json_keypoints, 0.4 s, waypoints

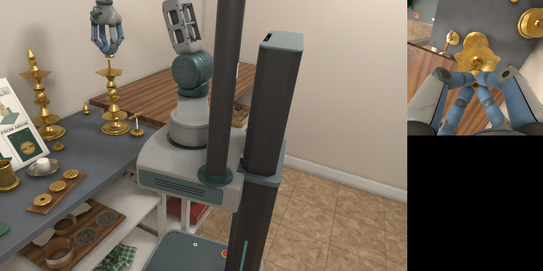R 489 -234 306, 0 0 -100, 84 -54 0, 12, tips 0 -15 157, 16 0 157, 0 16 158, -15 0 157. Base. Camera -184 729 579, 24 -84 -49, -95 -30 6
{"arm": {"points": [489.1, -234.4, 426.1, 475.5, -225.7, 306.1, 502.8, -243.0, 306.1], "thumb": [0.0, -15.2, 157.4], "index": [16.0, 0.0, 157.1], "middle": [0.0, 16.1, 158.1], "ring": [-15.4, 0.0, 156.7]}, "base": [0.0, 0.0, 0.000]}

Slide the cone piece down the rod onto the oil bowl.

{"arm": {"points": [490.1, -227.6, 415.8, 481.6, -222.1, 295.8, 498.5, -232.9, 295.8], "thumb": [0.0, -6.0, 153.0], "index": [2.2, 0.0, 150.2], "middle": [0.0, -0.6, 149.2], "ring": [-2.8, 0.0, 149.9]}}
